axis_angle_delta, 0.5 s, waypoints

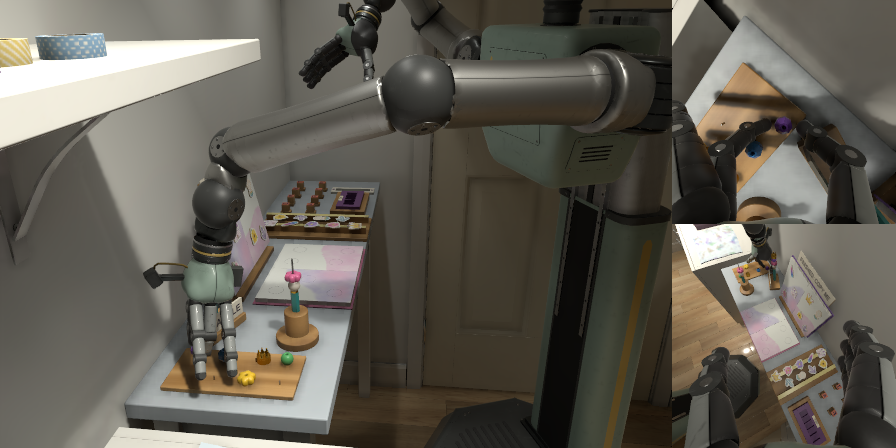R 415 -235 372, 53 43 -73, 71 -69 11, 126, tips 0 -75 145, 23 74 147, 0 74 147, -23 74 147. L 740 160 28, 24 7 -97, 25 -97 -1, 28, tips 0 24 145, 23 -103 129, 0 -22 147, -23 -103 129. Camera 677 929 519, -20 -91 -37, -98 22 -2

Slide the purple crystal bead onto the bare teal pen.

right position: 0.0 0.0 0.0; rotation: -0.53 -0.11 0.84 0.1
left position: 0.0 0.0 -0.1; gripper: 1.9; thumb: 0.0 -0.5 0.0; index: 0.0 0.1 0.0; middle: 0.0 0.5 0.0; ring: 0.0 0.1 0.0
